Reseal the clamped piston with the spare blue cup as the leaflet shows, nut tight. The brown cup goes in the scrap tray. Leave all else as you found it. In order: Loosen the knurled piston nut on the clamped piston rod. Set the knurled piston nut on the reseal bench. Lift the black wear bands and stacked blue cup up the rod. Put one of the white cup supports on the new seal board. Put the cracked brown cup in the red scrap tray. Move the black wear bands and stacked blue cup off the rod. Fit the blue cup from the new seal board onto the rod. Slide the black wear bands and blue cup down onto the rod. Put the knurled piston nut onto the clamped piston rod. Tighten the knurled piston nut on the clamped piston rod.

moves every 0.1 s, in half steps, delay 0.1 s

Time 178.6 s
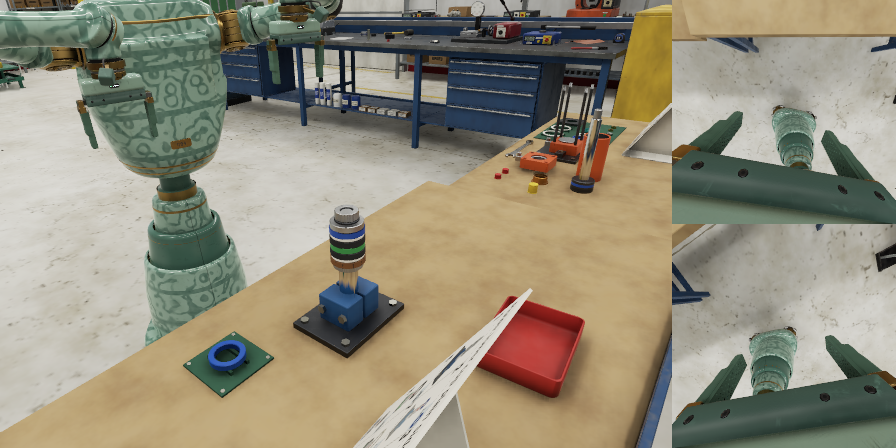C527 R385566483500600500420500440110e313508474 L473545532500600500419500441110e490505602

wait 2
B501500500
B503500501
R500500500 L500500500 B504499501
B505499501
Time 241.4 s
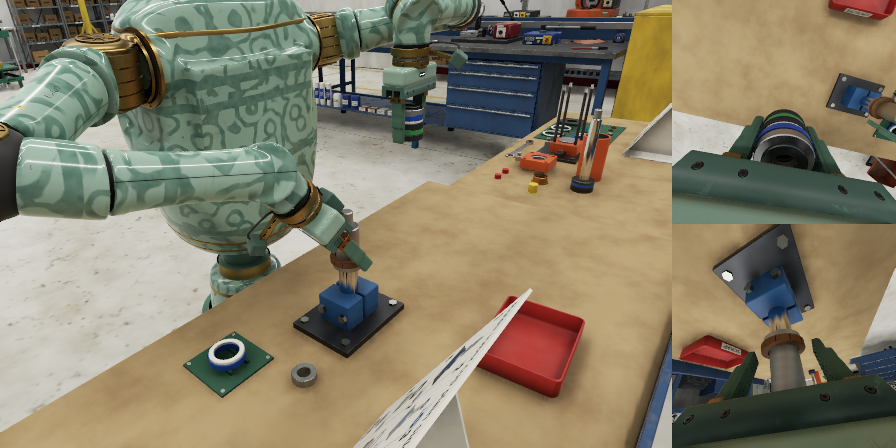C527 R502595409549579536441500581075e417533349 L530562461501600500437500422056e565509524

hold
R498500501499500498460
R498500501499500498460
R500500500500500500460
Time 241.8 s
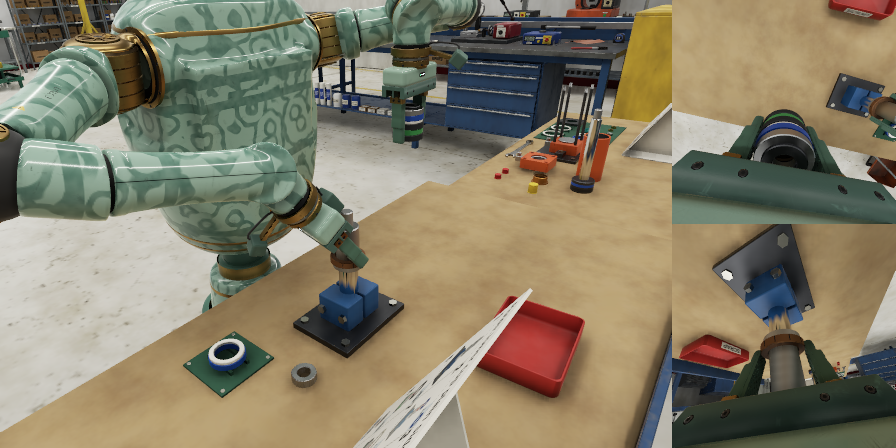C527 R502595410550579536441500581054e417533349 L530562461500600500437500422056e565509524

R500498500500500500490
R500498500500500500490
R500500503500500500490
R500482503
R498448501
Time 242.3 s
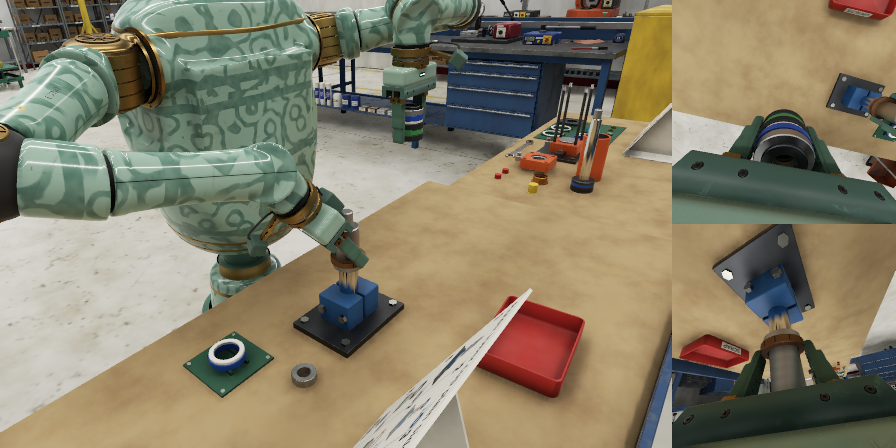C527 R502594410549579536441500581054e417533349 L530562461501600500437500422056e565509524

R498416501
R498398504
R501392502500502500500e496440498
R504392499500504500500
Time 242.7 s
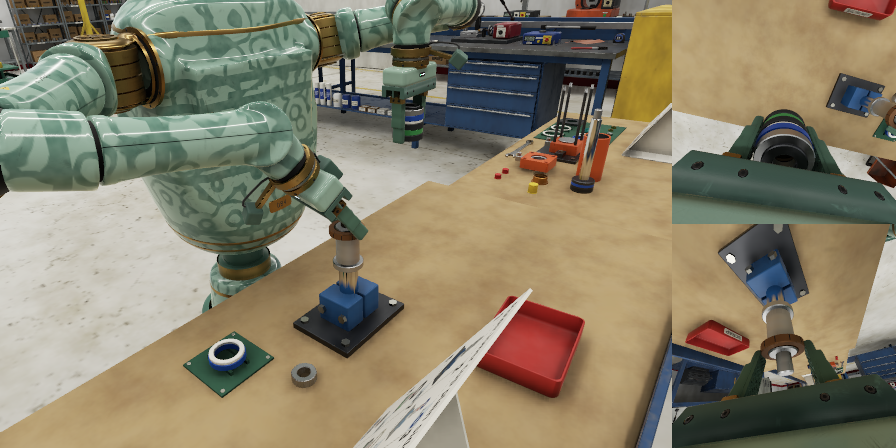C527 R502576410550579536441500581054e416522349 L530562461500600500437500422056e565509524

R530420491501510502500
R567468477500518500500
R595510467500524500500
R601532463502528499500
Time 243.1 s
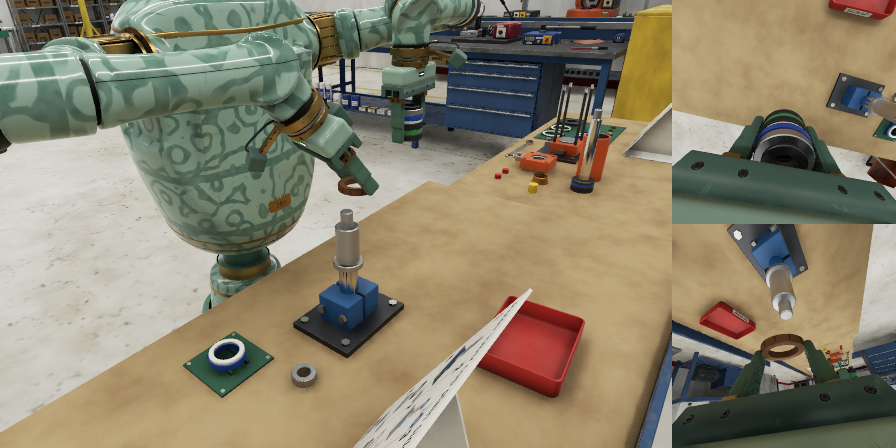C527 R512564406552579531449500586054e424518350 L530562461501600500437500422056e565509524

R600540461500532497500
R597542461498534497500e571516521
R597540461498536497500
R598540462499536498500
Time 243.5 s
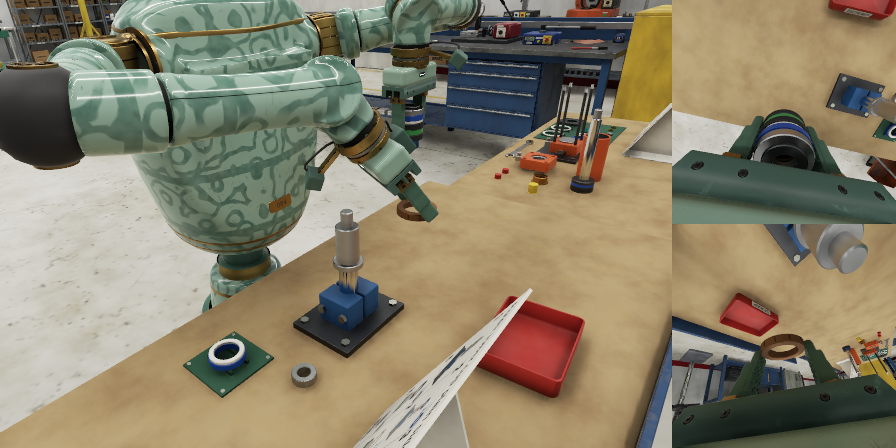C527 R533572398558579519470500595054e439521354 L530562461501600500437500422056e565508524

R595542462499536498500
R595540462499536498500
R593544461499536498500
R591550462498534497500
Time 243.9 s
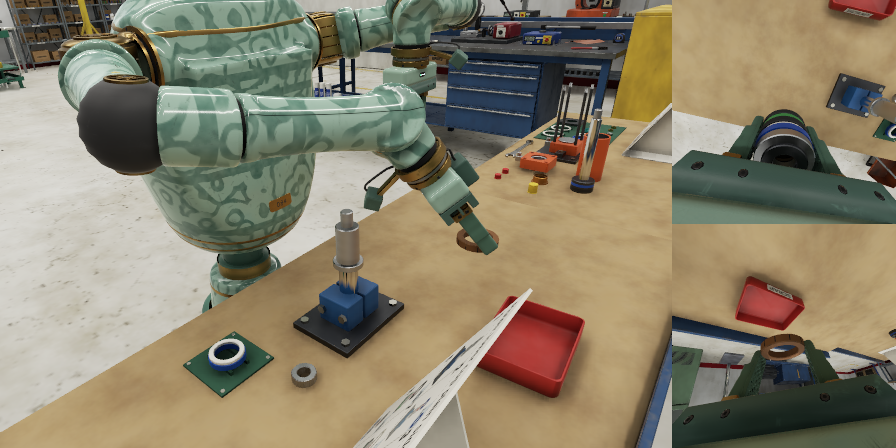C527 R551580391560579506492499600054e451526360 L530562461501600500437500422056e565508524

R576566468498532497500
R556584475499530498500
R534592483499526498500
R513590491498520497500
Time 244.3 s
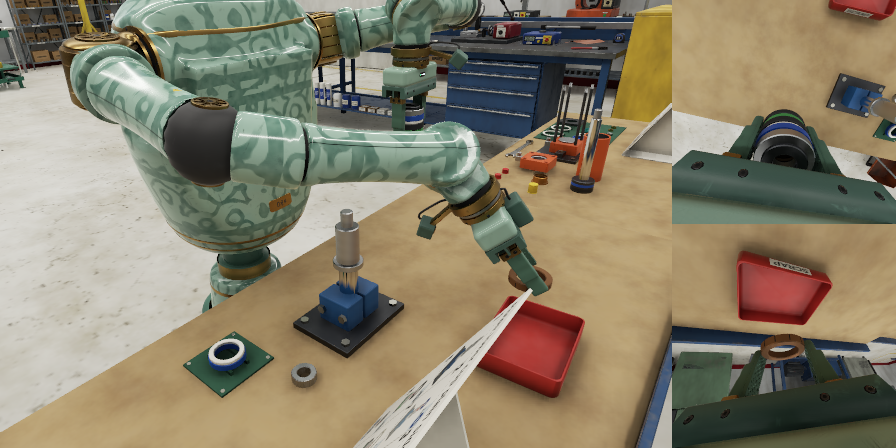C527 R568597384560580490518499598054e467538374 L530562461501600500437500422056e565508524

R502568496496514498500
R499532498
R498508501500502500500
hold
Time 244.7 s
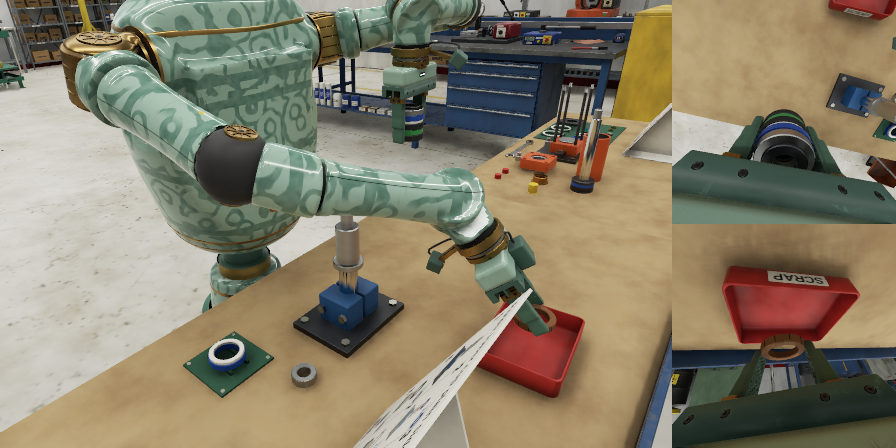C527 R569608383559579484526500597054e468543378 L530562461500600500437500422056e565509524

hold
hold
R497524502
R495550503
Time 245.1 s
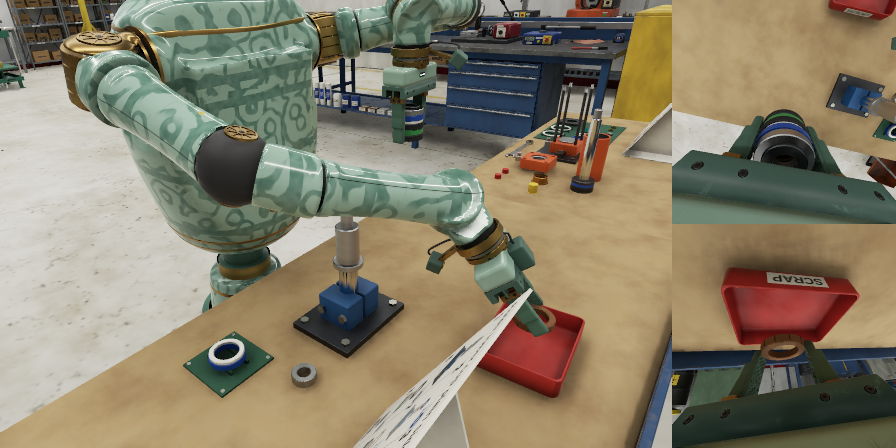C527 R569610383559579484526500597054e468544378 L530562461501600500437500422056e565509525

R497558502
R497548500
R498534501
R498522501
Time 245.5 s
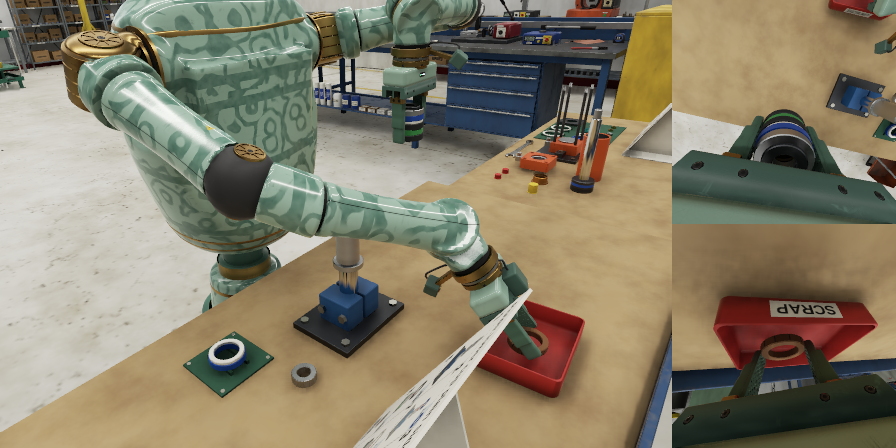C527 R568621383559579484526500597054e469551382 L530562461500600500437500422056e565509524

R498516501
R500510500
hold
hold
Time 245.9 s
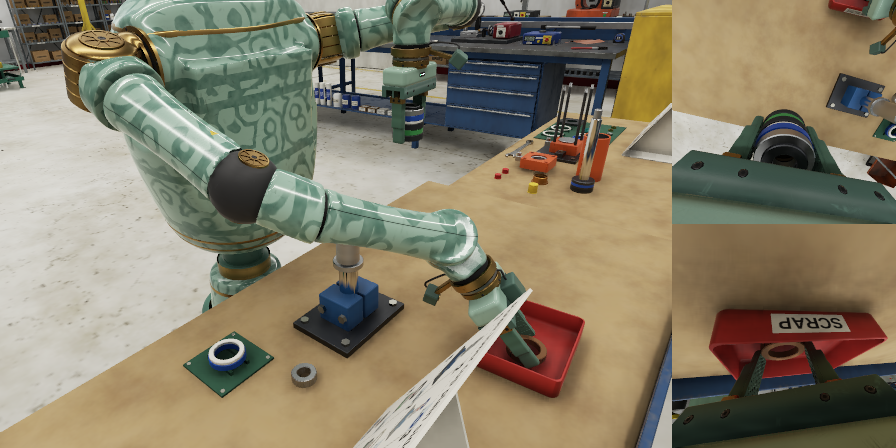C527 R568624384559579484526500597054e469552383 L530562461500600500437500422056e565509524

hold
R497498500500500500518
hold
hold
hold
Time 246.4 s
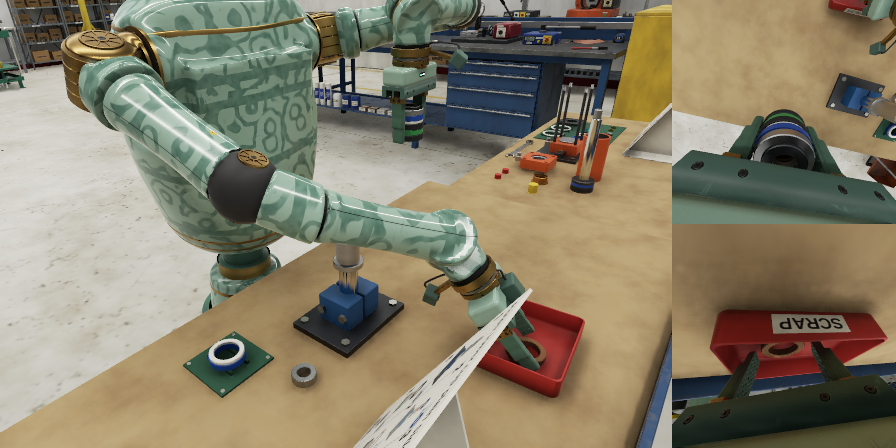C527 R568624383559579484526500597072e469552383 L530562461500600500437500422056e565509524

R500480500
R498446501
R489418498500496500500e486446453
R472408495500488500500
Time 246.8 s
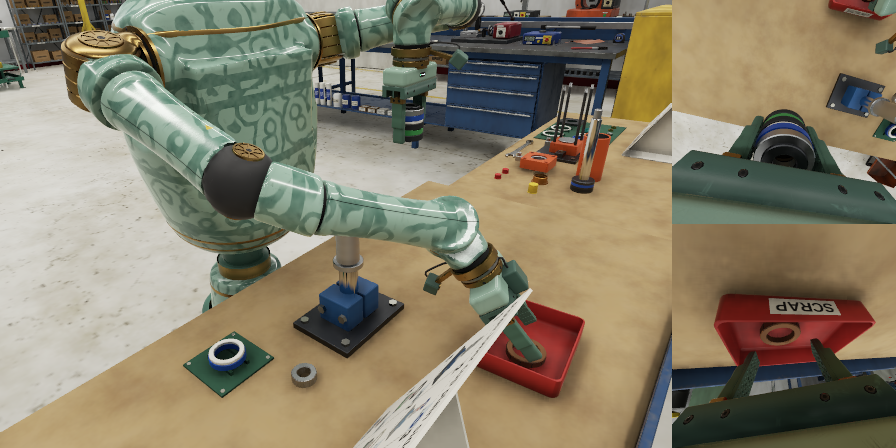C527 R568616384559579484526500597072e469550381 L530562461500600500437500422056e565509525

R447420488500480500500
R422446480500476500500
R403472473501474502500
R395490474501470502500
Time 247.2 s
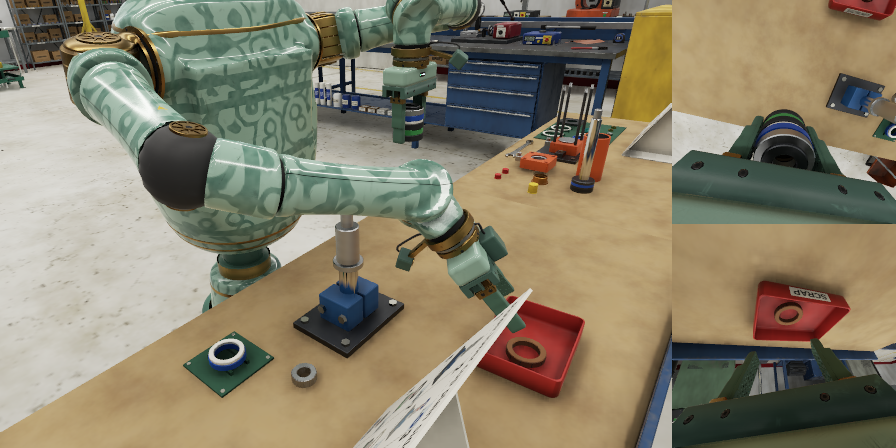C527 R553601379562578494509500600072e452538362 L530562461500600500437500422056e565509525

R393498473501468502500
R393500473501466502500e399482454
R391500474501464502500e397476462
R391502477501464502500e399478471
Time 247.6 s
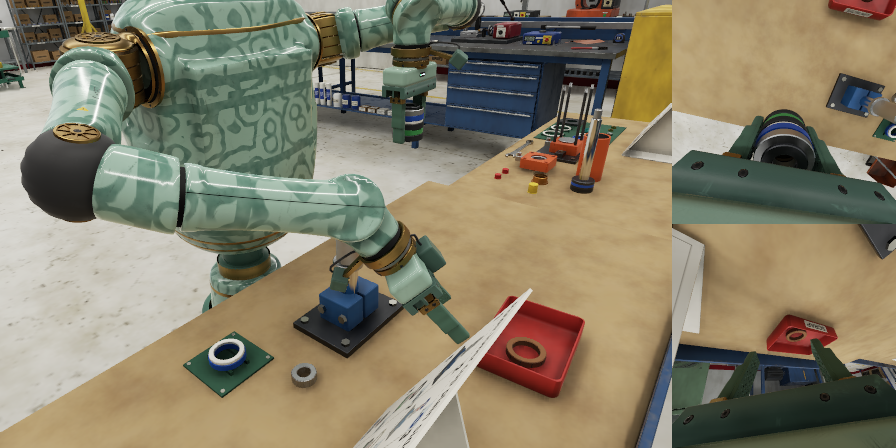C527 R531601374561579509485500599072e430534352 L530562461500600500437500422056e565509525

R390502483501464502500e400482480
R387502492500464500500e399488488
R386504505500464500500e403488495
R387508517501464502500
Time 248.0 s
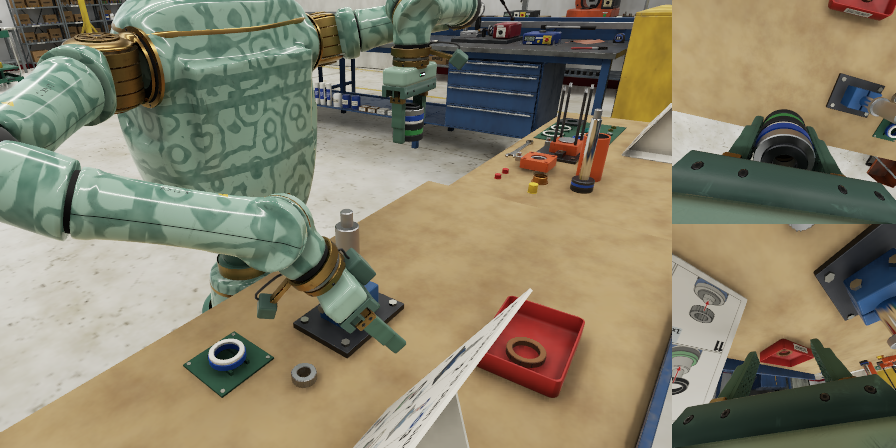C527 R510601372558579522464501593072e414531349 L530562461500600500437500422056e565509525

R389506523503464500500
R389506527503464500500
R386508529501466502500
R387508531501468502500
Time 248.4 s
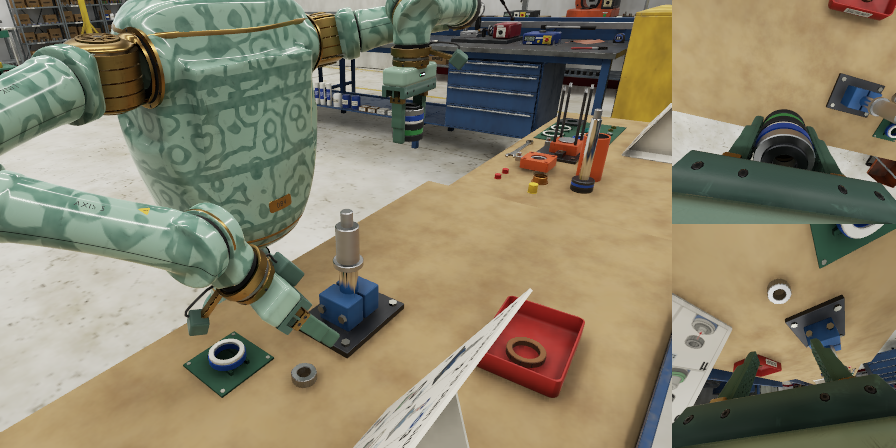C527 R486602376550579536441501581072e395530351 L530562461500600500437500422056e565509525

R389508530501470502500
R388512528500472500500
R400524525500478500500
R422540521501484502500
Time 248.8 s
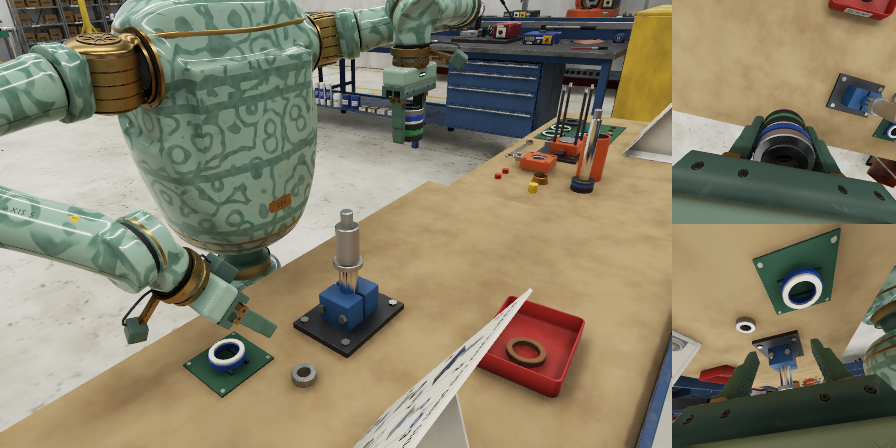C527 R461605383541579545425501566072e374528358 L530562461500600500437500422056e565509525

R450538513501488502500
R478520503
R493506500
hold
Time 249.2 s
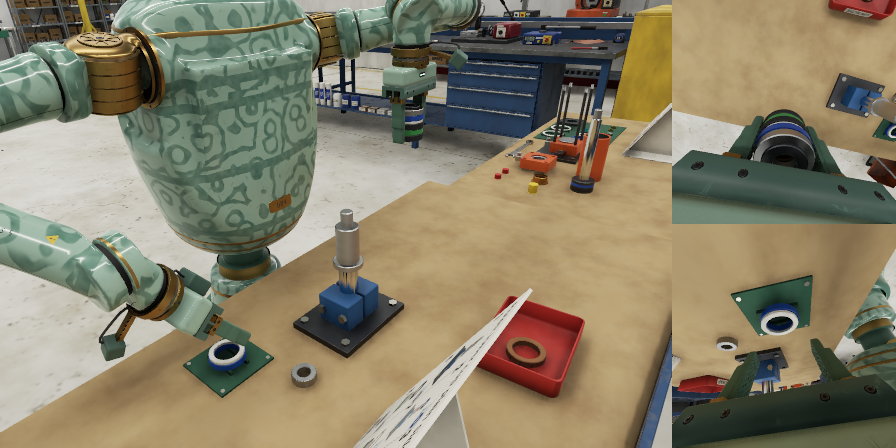C527 R454611384539579548422501562072e371529360 L530562461501600500437500422056e565509524

hold
hold
R499528498
R498554497
R496554498
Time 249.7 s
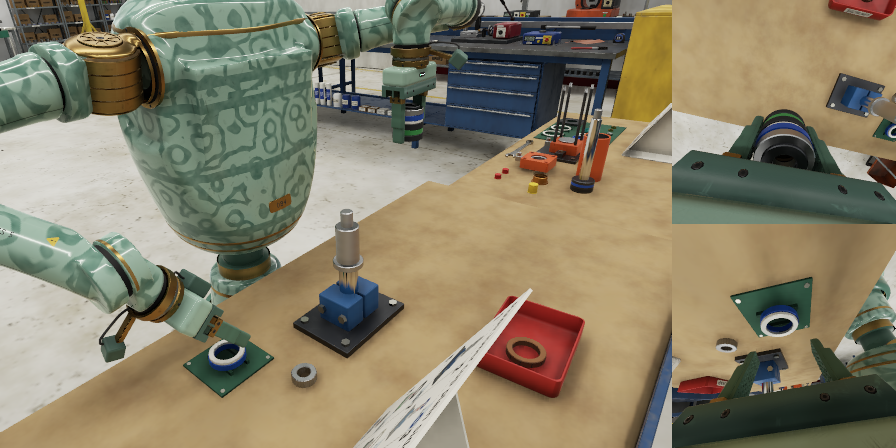C527 R454615384538579548422500562072e374531358 L530562461501600500437500422056e565509524

R498538497
R497522500
hold
hold
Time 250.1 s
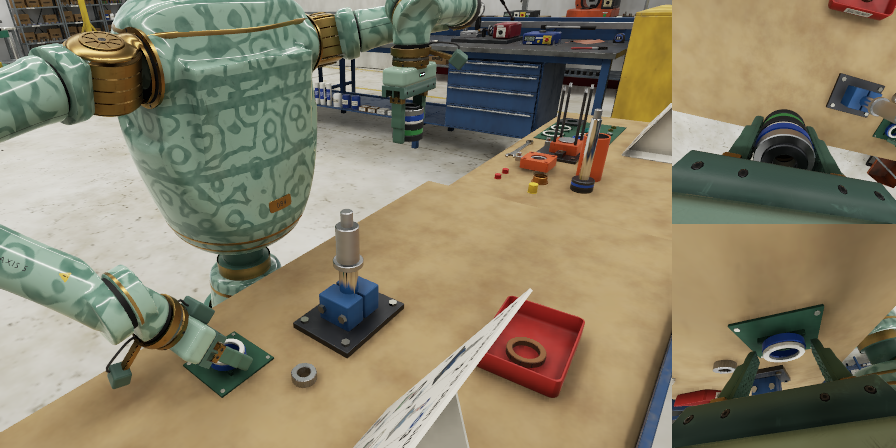C527 R454622384538579548422500562072e376532357 L530562461501600500437500422056e565509524

hold
hold
R501498502500500500460
R501498502500500500460
R500500500500500500460
